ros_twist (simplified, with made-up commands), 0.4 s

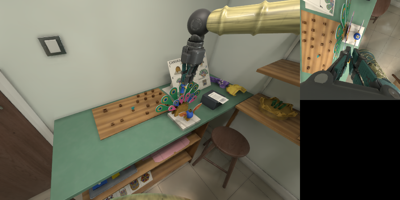R 654 -181 306, 0 1 -100, -86 -51 -1, 8. Base. Head 0 39. Camera 136 -1 597, 78 0 -63, 0 -100 0

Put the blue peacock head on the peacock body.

twist: {linear: {x: 0.002, y: -0.128, z: -0.138}, angular: {x: 0.00, y: 0.00, z: 0.00}}
gripper: {position: 0.000}
cmd_vel: {linear: {x: 0.000, y: 0.000}, angular: {z: 0.000}}
head: {pan: 0.00, tilt: 0.00}
